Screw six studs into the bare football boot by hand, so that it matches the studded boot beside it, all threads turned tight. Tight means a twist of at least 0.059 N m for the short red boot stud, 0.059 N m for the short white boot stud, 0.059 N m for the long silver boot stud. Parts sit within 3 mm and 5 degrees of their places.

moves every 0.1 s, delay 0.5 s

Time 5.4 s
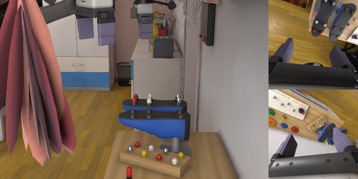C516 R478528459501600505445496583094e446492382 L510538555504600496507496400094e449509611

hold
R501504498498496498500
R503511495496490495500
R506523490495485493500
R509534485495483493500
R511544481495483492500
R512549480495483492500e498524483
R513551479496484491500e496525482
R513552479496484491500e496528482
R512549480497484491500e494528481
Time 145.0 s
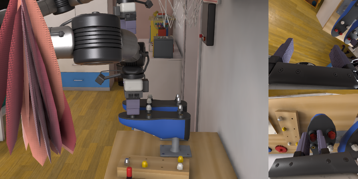C516 R499590506500600500470500596022e482525428 L494538588505600497528496404094e422508629

R500500500500436500500
R500500500500436500500e500503499
R500500500500437500500
R500500501500436500500e500499501
R500500501500437500500
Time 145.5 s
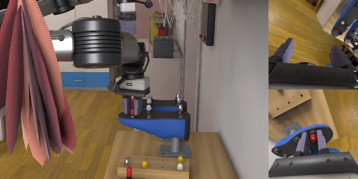C516 R499590506500600500404500527022e482526428 L493538588505600497528496404094e422508629

R500500500500436500500
R500500500500437500500e500503499
R500500500500437500500
R500500500500437500500e500499500
R500501499500436500500
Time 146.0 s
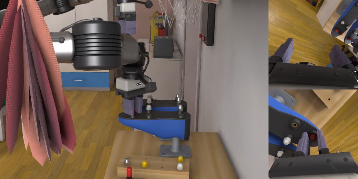C516 R499590506500600500443500418022e482527428 L494538588505600497528496404094e422508629

R500500500500441500500
R500500500500461500500
hold
R500500500500497500500
hold
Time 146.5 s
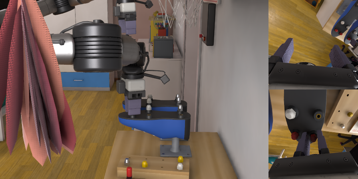C516 R499590506500600500539500408022e482528428 L494538588505600497528496404094e422508629

hold
R500500500500501500489
hold
hold
hold
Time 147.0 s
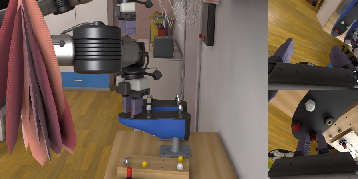C516 R499590506500600500576500435022e482529427 L494538588505600497528496404094e422508630

hold
hold
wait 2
R500500500500504500500
R500500500500524500500e500497501
R500500500501547500500
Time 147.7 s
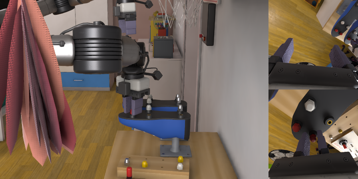C516 R499590506500600500575500434020e482529427 L494538588505600497528496404094e422508630

R500500500500560500500e500497501
R500500500500563500500
R500500500500563500500e500496501
R500500500500563500500
R500500500500564500500
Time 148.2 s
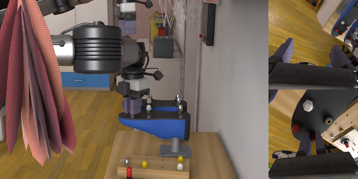C516 R499590506500600500559500420015e482528427 L494538588505600497528496404094e422508629

R500500500500564500500e500497501
R500500500500563500500
R500500500500563500500
R500500500500564500500e500498501
R500500501500564500500
